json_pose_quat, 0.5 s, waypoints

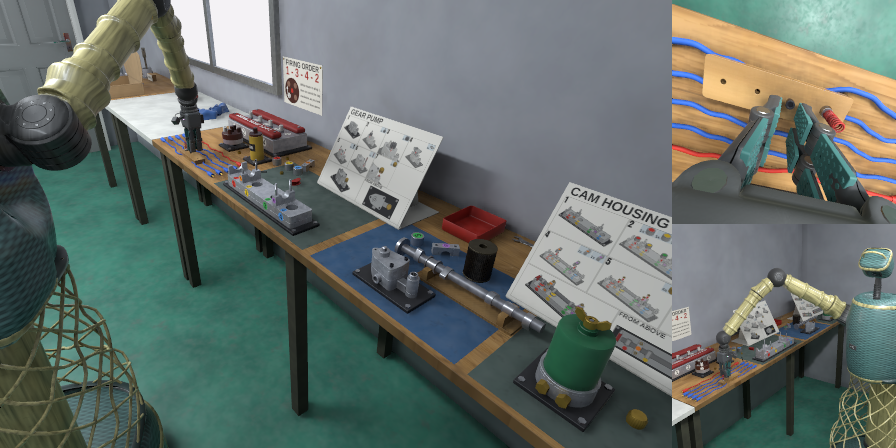R 848 -394 44, 1 0 -100, 87 49 1, 18. Base. Camera -905 -671 641, 85 -16 -49, -17 -98 2
{"arm": {"position": [0.848, -0.394, 0.044], "rotation": [0.002, 0.504, 0.864, 0.003], "gripper": 0.018}, "base": [0.000, 0.000, 0.000]}

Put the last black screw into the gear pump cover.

{"arm": {"position": [0.848, -0.395, 0.049], "gripper": 0.000}}
